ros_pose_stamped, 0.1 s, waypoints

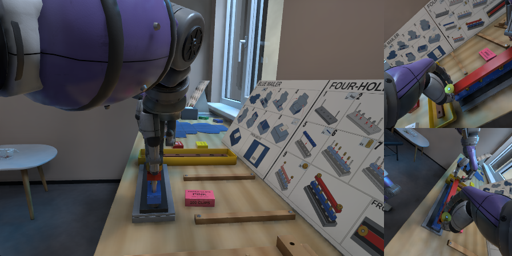R 459 -115 107, 0 0 -100, 4 100 0, 23, tips 15 28 125, 24 65 125, 6 66 125, -10 40 66. L 462 112 107, 0 0 -100, -100 4 0, 21, tips 15 -29 124, 24 -65 125, 6 -65 125, -10 -40 65. Base. Camera 448 -521 247, 18 97 -19, 98 -18 4
right_pose: {position: {x: 0.4595, y: -0.1147, z: 0.1072}, orientation: {x: -0.019, y: -1.000, z: 0.001, w: 0.001}}
right_gripper: {position: 0.0229}
right_thumb: {thumb_x: 0.0148, thumb_y: 0.0275, thumb_z: 0.1246}
right_index: {index_x: 0.0236, index_y: 0.0654, index_z: 0.1253}
right_middle: {middle_x: 0.0062, middle_y: 0.0656, middle_z: 0.1250}
right_ring: {ring_x: -0.0101, ring_y: 0.0401, ring_z: 0.0659}
left_pose: {position: {x: 0.4619, y: 0.1122, z: 0.1070}, orientation: {x: 0.694, y: -0.720, z: -0.003, w: 0.000}}
left_gripper: {position: 0.0211}
left_thumb: {thumb_x: 0.0148, thumb_y: -0.0288, thumb_z: 0.1242}
left_index: {index_x: 0.0237, index_y: -0.0650, index_z: 0.1251}
left_middle: {middle_x: 0.0064, middle_y: -0.0648, middle_z: 0.1246}
left_ring: {ring_x: -0.0099, ring_y: -0.0404, ring_z: 0.0653}
base: {forward: 0.0000, left: 0.0000, turn_left: 0.000}

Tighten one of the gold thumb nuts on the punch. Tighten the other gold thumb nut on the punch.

right_pose: {position: {x: 0.4596, y: -0.1148, z: 0.1071}, orientation: {x: -0.018, y: -1.000, z: 0.000, w: 0.001}}
right_gripper: {position: 0.0042}
right_thumb: {thumb_x: 0.0188, thumb_y: 0.0605, thumb_z: 0.1106}
right_index: {index_x: 0.0216, index_y: 0.0514, index_z: 0.1203}
right_middle: {middle_x: 0.0052, middle_y: 0.0526, middle_z: 0.1190}
right_ring: {ring_x: -0.0101, ring_y: 0.0401, ring_z: 0.0630}
left_pose: {position: {x: 0.4623, y: 0.1120, z: 0.1075}, orientation: {x: 0.694, y: -0.720, z: -0.002, w: 0.000}}
left_gripper: {position: 0.0041}
left_thumb: {thumb_x: 0.0188, thumb_y: -0.0618, thumb_z: 0.1102}
left_index: {index_x: 0.0217, index_y: -0.0470, index_z: 0.1191}
left_middle: {middle_x: 0.0054, middle_y: -0.0498, middle_z: 0.1186}
left_ring: {ring_x: -0.0099, ring_y: -0.0404, ring_z: 0.0627}
base: {forward: -0.0003, left: -0.0004, turn_left: 0.000}
